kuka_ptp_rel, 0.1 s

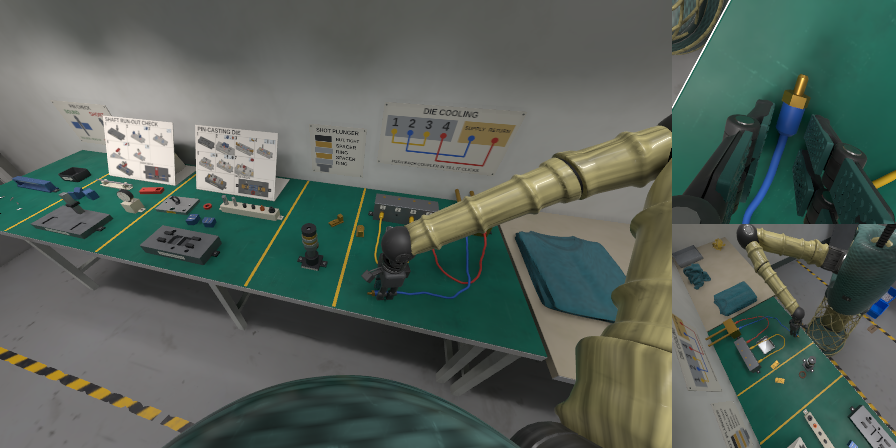R joints 121 46 38 137 -102 -55 -2, 509 -194 28, 8 0 -100, 100 -3 8, 28. Torso joints 619. Base. Camera 133 -9 673, 73 -7 -68, -9 -100 0

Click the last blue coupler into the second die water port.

PTP_REL {A1 -0.32, A2 -0.02, A3 0.08, A4 -0.10, A5 -0.24, A6 0.00, A7 0.10}
